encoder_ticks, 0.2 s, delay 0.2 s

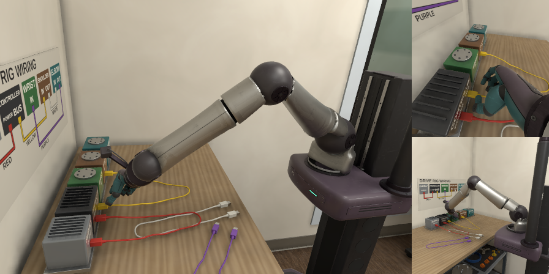R joints -18 60 -20 71 138 -40 -31, 738 -62 885, 54 -4 -84, -12 -99 -2, 17, tips 16 24 107, 17 68 108, 7 43 71, -9 40 63, -21 38 57. Torso joints 680. Base. Camera 651 678 1380, -24 -90 -37, -97 23 7
1846,2736,1817,2856,3615,1589,1698,17,16,24,107,17,68,108,7,43,71,-9,40,63,-21,38,57,680,0,0,2048

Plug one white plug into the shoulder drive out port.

1813,2713,1833,2852,3702,1334,1856,14,17,26,107,17,68,108,7,43,74,-10,40,65,-21,39,59,681,0,0,2048
